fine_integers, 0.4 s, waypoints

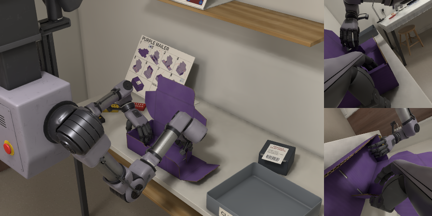R 605 -135 838, 48 6 -87, 9 99 11, 37, tips 15 24 124, 23 74 126, 5 78 125, -13 74 121, -35 80 110. L 557 103 786, -14 -13 -98, 1 99 -13, 68, tips 14 -1 124, 24 -84 126, 5 -84 126, -14 -84 122, -37 -88 109. Base. Camera -556 -1067 1872, 64 58 -50, 67 -75 -2
60455,-13500,83847,1518,26361,1200,3695,1524,2423,12389,2294,7429,12570,500,7805,12496,-1321,7416,12150,-3500,8013,10957,55661,10276,78567,-238,-29983,2012,6799,1404,-92,12441,2384,-8391,12587,500,-8391,12552,-1409,-8409,12216,-3666,-8795,10887,0,0,0

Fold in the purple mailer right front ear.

55989,-14480,88397,4128,26974,2652,5475,1545,1352,12454,2353,8057,12569,500,8513,12549,-1389,8117,12164,-3609,8342,10957,57744,9727,78365,-249,-31163,908,7377,1527,-137,12439,2449,-8967,12583,500,-9040,12551,-1476,-9036,12212,-3790,-9287,10737,2,-4,0
